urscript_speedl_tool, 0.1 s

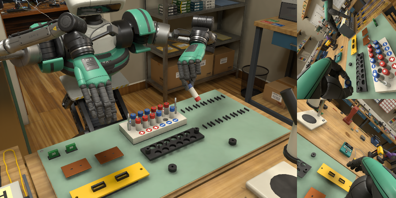R -131 385 657, 0 100 0, 52 0 -86, 96, tips 15 -12 123, 21 106 124, 4 106 125, -13 107 122, -28 104 102. L 123 430 861, 9 95 -29, 58 18 79, 5, tips 15 -33 124, 16 -61 125, 7 -45 64, -10 -42 57, -22 -42 51. Base. Camera 1475, -1 49 87, 100 3 0

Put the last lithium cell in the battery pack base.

speedl(in_tool([0.000, 0.000, 0.000, 0.00, 0.00, 0.00]), a=5) # right
rq_move(0) # right
set_thumb([0.000, 0.000, 0.000]) # right
set_index([0.000, 0.000, 0.000]) # right
set_middle([0.000, 0.000, 0.000]) # right
set_ring([0.000, 0.000, 0.000]) # right
set_little([0.000, 0.000, 0.000]) # right
speedl(in_tool([0.053, -0.044, -0.001, -0.08, 0.90, -0.61]), a=5) # left
rq_move(255) # left
set_thumb([-0.010, 0.040, 0.010]) # left
set_index([-0.012, -0.039, 0.010]) # left
set_middle([0.000, 0.000, 0.000]) # left
set_ring([0.000, 0.000, 0.000]) # left
set_little([0.000, 0.000, 0.000]) # left
set_base([0.000, 0.000, 0.00])
